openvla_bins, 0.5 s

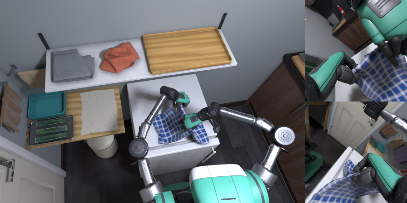R 208 163 1229, -3 46 88, -97 20 -14, 2, tips 14 30 124, 20 46 124, 4 49 124, -12 47 121, -28 90 109. L 175 34 1295, -4 47 88, -97 18 -14, 1, tips 15 -34 124, 20 -50 125, 3 -50 125, -12 -47 122, -28 -90 109. Base. Camera 1360, 4 -47 -88

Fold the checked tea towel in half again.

131 114 93 128 129 131 0 128 128 128 128 128 128 128 128 128 128 128 128 128 128 128 132 114 93 128 129 129 0 128 128 128 128 128 128 128 128 128 128 128 128 128 128 128 128 128 128
